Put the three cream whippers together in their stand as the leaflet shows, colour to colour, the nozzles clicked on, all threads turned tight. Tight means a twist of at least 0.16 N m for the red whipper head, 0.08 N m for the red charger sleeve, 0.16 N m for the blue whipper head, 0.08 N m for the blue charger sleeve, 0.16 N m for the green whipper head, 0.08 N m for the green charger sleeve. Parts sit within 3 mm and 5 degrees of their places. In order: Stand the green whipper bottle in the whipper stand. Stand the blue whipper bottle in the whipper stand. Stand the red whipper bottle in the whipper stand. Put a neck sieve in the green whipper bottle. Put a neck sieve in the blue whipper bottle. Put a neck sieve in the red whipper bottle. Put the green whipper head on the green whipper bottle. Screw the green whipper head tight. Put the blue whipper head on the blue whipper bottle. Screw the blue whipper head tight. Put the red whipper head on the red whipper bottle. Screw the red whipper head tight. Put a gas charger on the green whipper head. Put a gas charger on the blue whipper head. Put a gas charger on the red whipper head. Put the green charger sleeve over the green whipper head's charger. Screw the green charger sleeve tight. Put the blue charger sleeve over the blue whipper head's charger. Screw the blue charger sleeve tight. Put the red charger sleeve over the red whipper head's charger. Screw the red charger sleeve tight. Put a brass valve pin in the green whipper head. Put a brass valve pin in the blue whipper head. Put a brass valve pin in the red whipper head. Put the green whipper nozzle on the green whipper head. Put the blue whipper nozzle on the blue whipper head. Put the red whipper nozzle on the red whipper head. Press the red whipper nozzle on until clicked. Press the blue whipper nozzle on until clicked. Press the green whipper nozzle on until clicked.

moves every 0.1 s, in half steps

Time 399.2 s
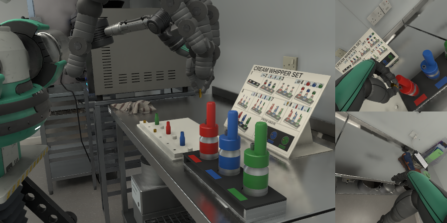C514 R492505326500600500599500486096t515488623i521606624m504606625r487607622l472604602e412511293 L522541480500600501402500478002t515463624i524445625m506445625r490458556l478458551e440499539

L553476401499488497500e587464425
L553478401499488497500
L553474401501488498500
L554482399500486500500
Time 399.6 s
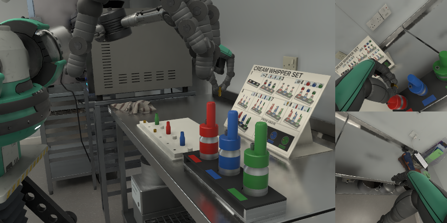C514 R492505326500600500599500486096t515488623i521606624m504606625r487607622l472604602e412511293 L533537461500600501405500470002t515463624i524445625m506445625r490458556l478458551e458493522

L554488399501486498500e563484395
L551504405499486497500e554490395
L545522415499488497500
L534542434499490497500
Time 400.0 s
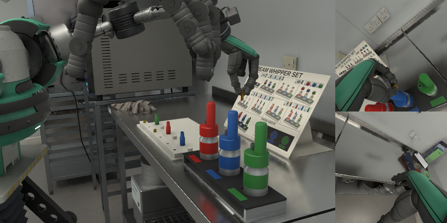C514 R492505326500600500599500486096t515488623i521606624m504606625r487607622l472604602e412511293 L543537441500600501408501461002t515463624i524445625m506445625r490458556l478458551e469491501

L525558455
L517566473
L511572485
L505568491e507524492
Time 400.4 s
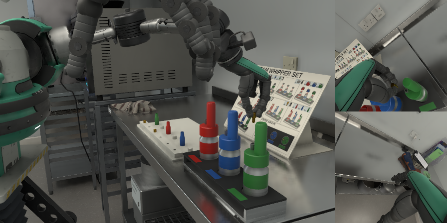C514 R492506326500600500599500486096t515488623i521606624m504606625r487607622l472604602e412511293 L547550434501600501409502459002t515463624i524445625m506445625r490458556l478458551e473498493

L501558498
L498538499
L498518499
L500504500
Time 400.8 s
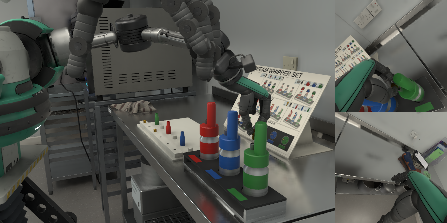C514 R492505326500600500599500486096t515488623i521606624m504606625r487607622l472604602e412511293 L547559434501600501409502459002t515463624i524445625m506445625r490458556l478458551e474501493

hold
hold
L499502502
L499506502499500502500
L499510502498498503500
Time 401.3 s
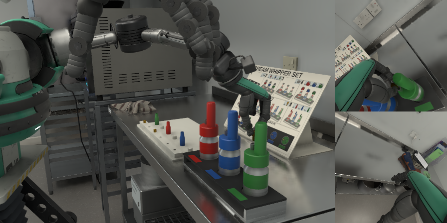C514 R492506326500600500599500486096t515488623i521606624m504606625r487607622l472604602e412511293 L547559434501600501409502459002t515463624i524445625m506445625r490458556l478458551e474501493

L499512502
L499512502499500502500
L500512500
L500510500
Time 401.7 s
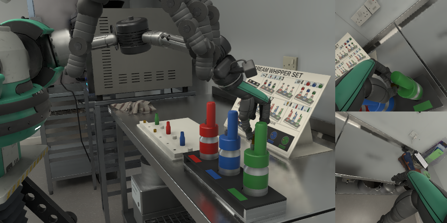C514 R492506326500600500599500486096t515488623i521606624m504606625r487607622l472604602e412511293 L547562434500600500409500459002t515463624i524445625m506445625r490458556l478458551e474502493

L500512500
L499512502
L499512502
L500510500
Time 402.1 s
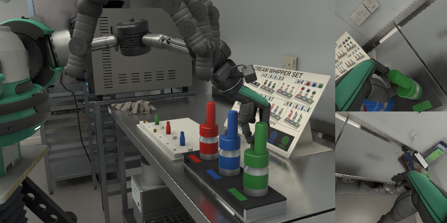C514 R492506326500600500599500486096t515488623i521606624m504606625r487607622l472604602e412511293 L547564434500600500409500459002t515463624i524445625m506445625r490458556l478458551e474504493

L500508500
L500498500
hold
hold
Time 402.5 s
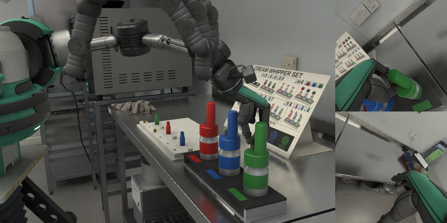C514 R492506326500600500599500486096t515488623i521606624m504606625r487607622l472604602e412511293 L547564434500600500409500459002t515463624i524445625m506445625r490458556l478458551e474504493

hold
hold
hold
L500500500t500492498i499504499m500505498r500499500
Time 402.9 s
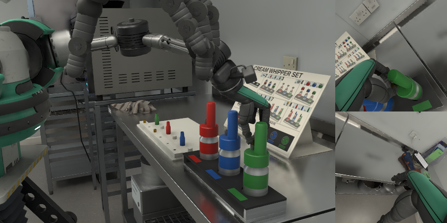C514 R492505326500600500599500486096t515488623i521606624m504606625r487607622l472604602e412511293 L547564434500600500409500459002t515463624i524445625m506445625r490458556l478458551e474504493

Lt500498500i500501500m500501500r500499500
Lt500501500i500499500m500499500r500501500
Lt500501500i500498500m500498500r500501500
Lt500502500i500498500m500498500
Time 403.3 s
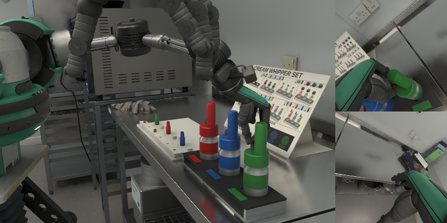C514 R492505326500600500599500486096t515488623i521606624m504606625r487607622l472604602e412511293 L547564434500600500409500459006t515465625i524444626m506444625r490459556l478458551e474504493

L500496500i500498500m500497500
L499472502t500507500i500492500m500492500r500501502l500501501
L497442505t500506500r500501504l501502505
L490414517t500504500r500501507l501502505
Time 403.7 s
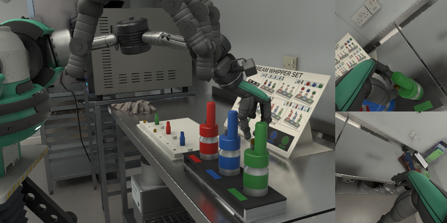C514 R492506326500600500599500486096t515488623i521606624m504606625r487607622l472604602e412511293 L547559434500600500409500459018t515470625i524437626m506437625r490459558l478460552e474502494

L482402531l501502504e482454533
L471410557500504500500l500500504e472456558
L461434582502508501500r500500502e459470585
L452466599499512502500r500500502l500500503e449490604
